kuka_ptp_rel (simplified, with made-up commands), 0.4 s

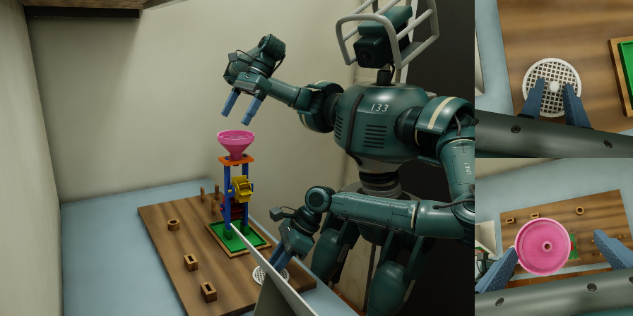R joints 116 40 -81 112 -93 100 77, 460 -149 382, 54 -6 -84, -11 -99 0, 110. L joints 67 39 -86 107 -131 63 45, 502 81 50, 44 -26 -86, -50 -86 0, 28. Torso joints 428. Base. Camera 995 648 588, -53 -78 -32, -83 56 0

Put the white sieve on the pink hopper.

R: PTP_REL {A1 -1.76, A2 7.66, A3 -0.55, A4 -8.64, A5 -2.21, A6 -2.68, A7 -15.43}
L: PTP_REL {A1 -0.30, A2 -0.43, A3 -0.17, A4 -1.06, A5 -0.07, A6 -0.60, A7 -0.40}
L: GRIP(0.0)
